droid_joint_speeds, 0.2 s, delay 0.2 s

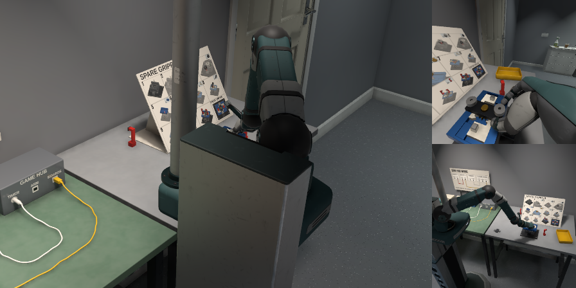R joints -38 67 86 -23 52, 591 454 106, 1 61 -79, 100 -3 -1, 21, tips 16 22 124, 15 72 126, 6 43 73. Torso joints 830. Base. Camera -866 -460 1017, 72 49 -49, 59 -81 6

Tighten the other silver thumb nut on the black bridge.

[-0.02, -0.01, -0.21, 0.46, -0.62, 0.78, 0.000, 0.000, 0.000, 0.000, 0.000, 0.000, 0.000, 0.000, 0.000, 0.000, 0.000, 0.000, 0.00]
